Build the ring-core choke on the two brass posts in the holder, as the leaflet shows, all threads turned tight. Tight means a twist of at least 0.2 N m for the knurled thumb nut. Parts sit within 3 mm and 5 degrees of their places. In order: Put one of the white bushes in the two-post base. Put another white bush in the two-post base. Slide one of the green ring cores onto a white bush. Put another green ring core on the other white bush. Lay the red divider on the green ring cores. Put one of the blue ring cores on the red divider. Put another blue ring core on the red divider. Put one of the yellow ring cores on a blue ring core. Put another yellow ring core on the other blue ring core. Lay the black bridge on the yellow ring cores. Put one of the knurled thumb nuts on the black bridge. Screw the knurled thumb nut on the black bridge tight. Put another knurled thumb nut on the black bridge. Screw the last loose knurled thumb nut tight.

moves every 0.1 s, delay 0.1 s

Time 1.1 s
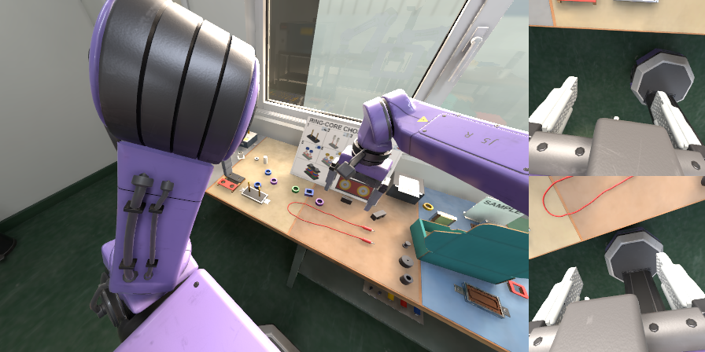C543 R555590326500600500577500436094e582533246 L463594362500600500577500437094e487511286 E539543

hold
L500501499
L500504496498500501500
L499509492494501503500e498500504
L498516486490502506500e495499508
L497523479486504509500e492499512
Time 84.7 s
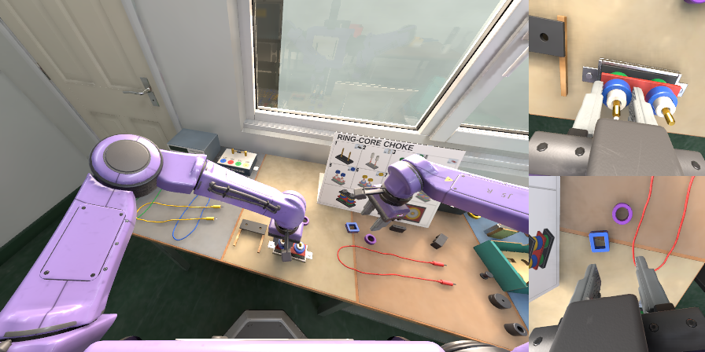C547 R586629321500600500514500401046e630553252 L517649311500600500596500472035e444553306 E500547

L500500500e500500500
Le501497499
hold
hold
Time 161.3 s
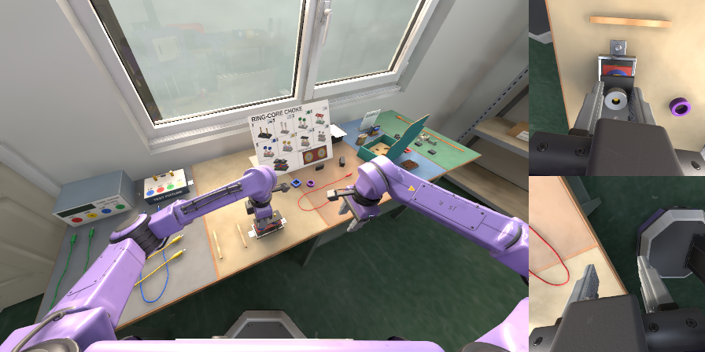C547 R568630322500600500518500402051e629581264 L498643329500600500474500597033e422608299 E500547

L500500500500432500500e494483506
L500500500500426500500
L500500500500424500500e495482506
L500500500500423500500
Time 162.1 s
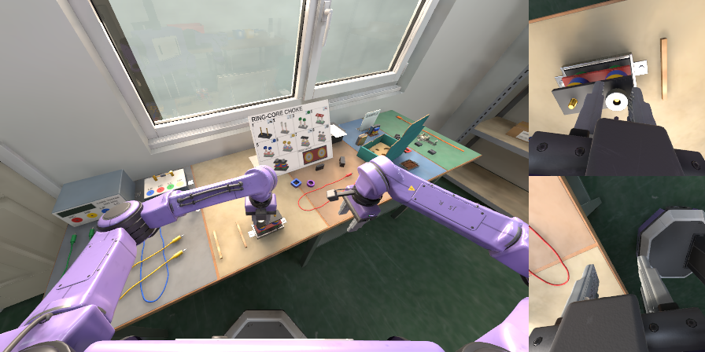C547 R568630322500600500518500402051e629581264 L498643329500600500401500486033e419597303 E500547

L499499500501424500500e498482504
L499499500501423500500
L500500500500423500500e498483503
L500500500500423499500
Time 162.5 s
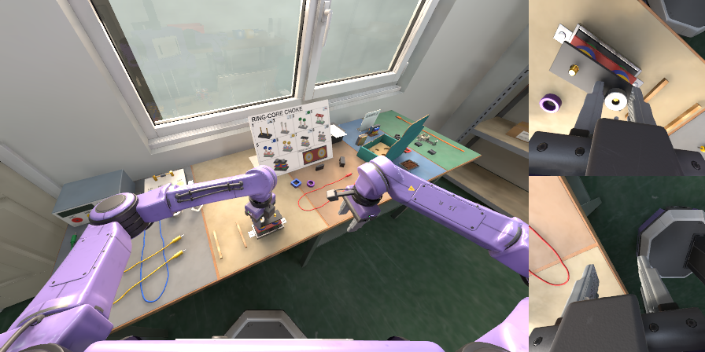C547 R568630322500600500518500402051e629581264 L498643329499600500444500417033e418591304 E500547

L500500500500424499500e500483503
L500499500500424500500e500481503
L500500500500424500500e502482503
L500499500500423500500e500482502
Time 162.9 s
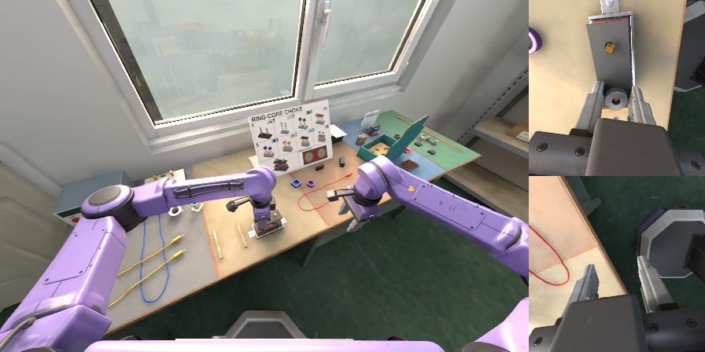C547 R568630322500600500518500402051e629581264 L498643329500600500524500403033e418585305 E500547

L500499500500423499500
L500499500500423499500e502479502
L500500500500424500500e502479502
L500500500500424500500e503479501
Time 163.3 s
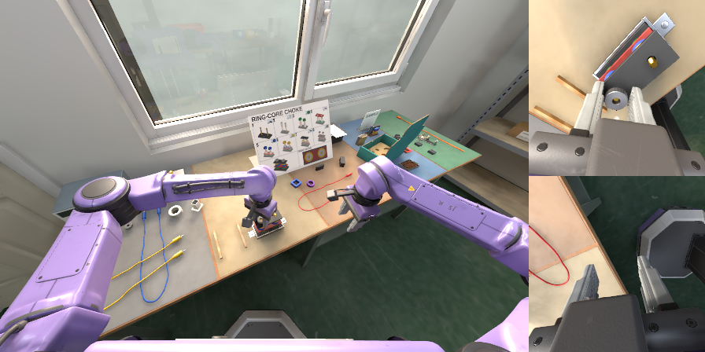C547 R568630322500600500518500402051e629581264 L498643329500600500588500453033e418578306 E500547

L500500500500427500500e504481501
L500500500500446500500
hold
hold
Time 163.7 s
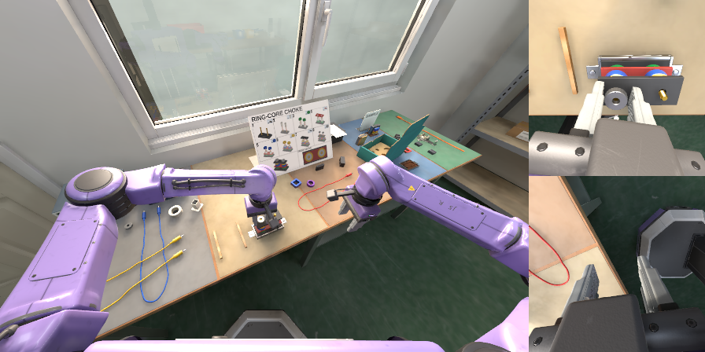C547 R568630322500600500518500402051e629581264 L498643329499600500596501529033e419572306 E500547

hold
hold
hold
L500500499500523500467e496507499
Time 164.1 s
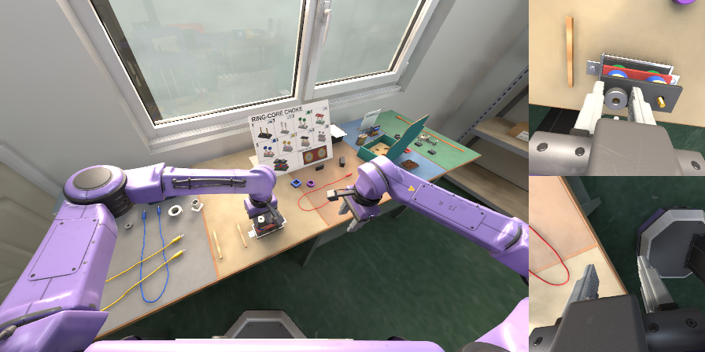C547 R568630322500600500518500402051e629581264 L498643329499600500592501539033e419571306 E500547

L500500499500546500500
Re500501500 L499500500500565500500e496519499
L499500500500573500500e497521499
L500500500500576500500e496524498
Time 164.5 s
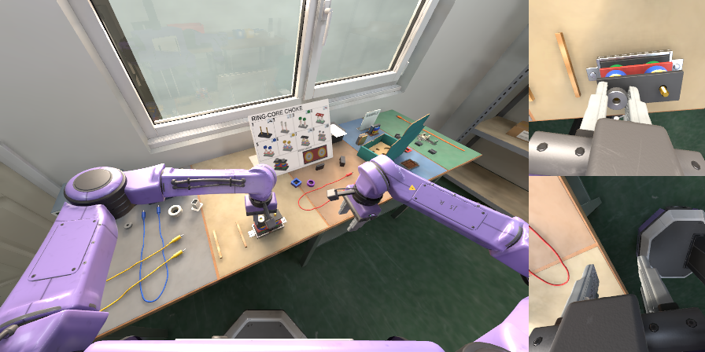C547 R568630322500600500518500402051e629581264 L498642329500600500600500503025e419573306 E500547

L500500500500576500500
L500500500500576500500e499521498
L500500500500576500500e500520498
L500500500500577500500e499522497
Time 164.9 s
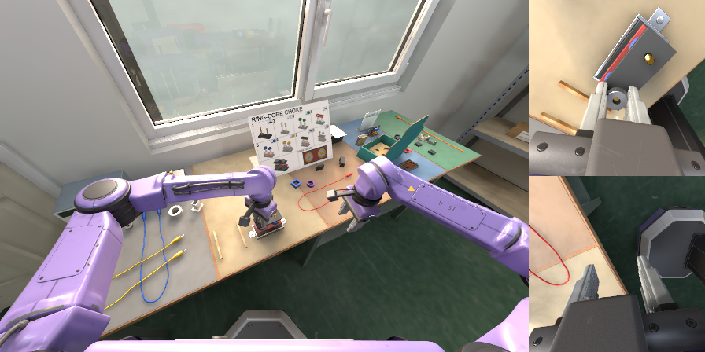C547 R568631322500600500518500402051e629582264 L498643329500600500570500428025e418581306 E500547

L500500500500577501500
L500500500500577501500e501520497
L500500499500577501500
L500500499500577500500e502521496
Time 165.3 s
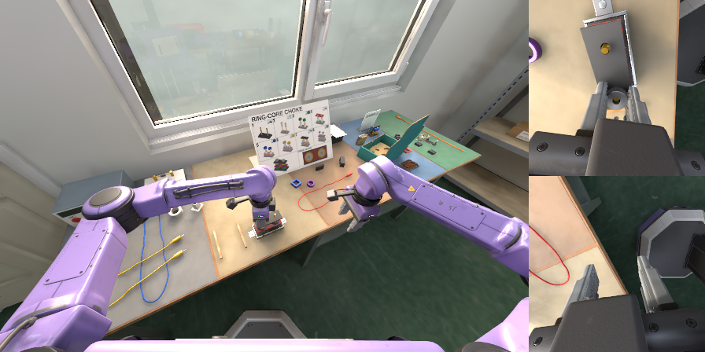C547 R568630322500600500518500402051e629582264 L498643329500600500493500400025e418587305 E500547

L500500499500577500500e502520496
L500500500500576500500e503522495
L500500500500576501500
L500500500500576501500e504519495
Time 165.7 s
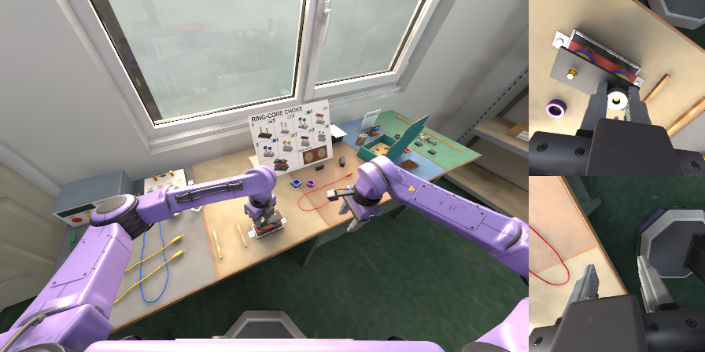C547 R568630322500600500518500402051e629581264 L498643329500600500421500438025e418593304 E500547

L500500500500577501500
L500500500500577501500e505520494
L500500500500577501500e506520494
L500500500500576501500
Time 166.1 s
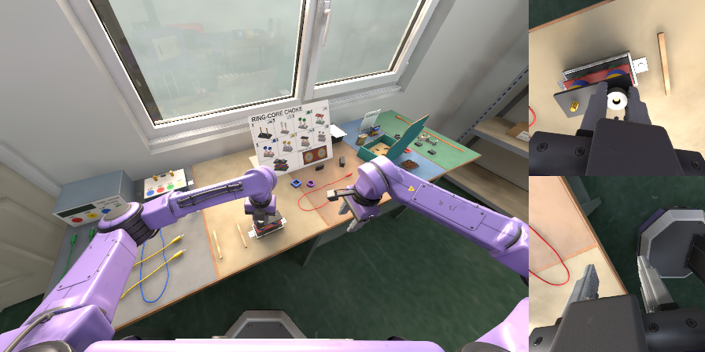C547 R568630322500600500518500402051e629582264 L498643329500600500401500517025e419599302 E500547

L500500500500576501500e507520493
L499500500500576501500
L499500500500569500510e507519493
L499500500500531500508
